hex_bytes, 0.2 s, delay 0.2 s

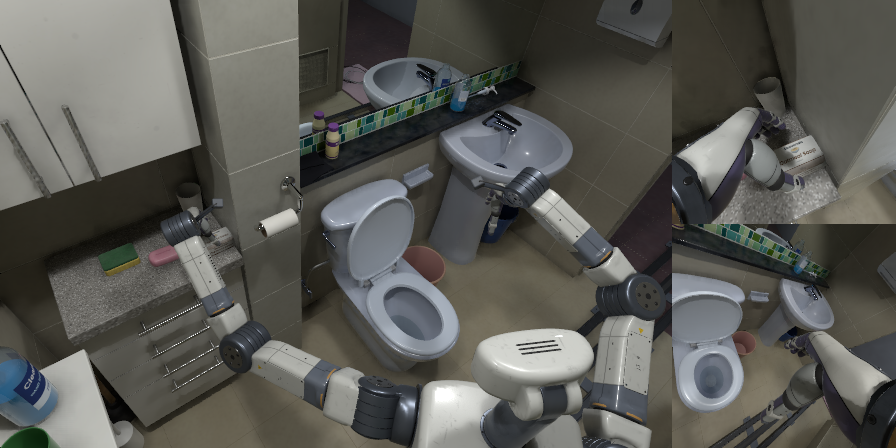R 467 792 805, 0 100 0, 23 0 97, 96, tips 15 -12 123, 21 106 124, 4 106 125, -13 107 122, -28 104 102. L -318 912 819, 29 92 27, 57 6 -82, 82, tips 15 1 124, 21 -95 126, 4 -95 126, -13 -96 122, -28 -97 106. Camera 988, 4 72 69, 100 -5 0

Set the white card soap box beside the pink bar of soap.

80080080080080080000080080080080080080080080080080080080080080080081D7FD80B81583F7EF25C800800800800800800800800800800800800800800800
